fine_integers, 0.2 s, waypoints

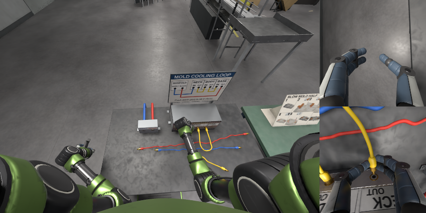R 452 -224 63, 9 5 -99, -1 100 5, 11, tips 0 -14 144, 12 14 147, -12 14 146. L 358 500 141, 47 47 -75, -11 -81 -58, 30, tips 0 24 145, 12 -23 147, -12 -23 147. Base. Camera 103 -3 977, 57 -3 -82, -6 -100 0
45186,-22357,6320,-100,30526,821,1074,0,-1415,14393,1152,1389,14663,-1152,1350,14648,35832,50011,14090,-24821,3309,-5825,2960,0,2391,14528,1152,-2279,14681,-1151,-2279,14681,0,0,0

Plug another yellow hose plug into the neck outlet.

46251,-22381,6360,26,30454,798,10,0,1387,12887,1151,-1304,13269,-1152,-1238,13257,35874,50010,14068,-24826,3309,-5823,2986,0,2378,14500,1152,-2317,14653,-1151,-2317,14653,11,2,1
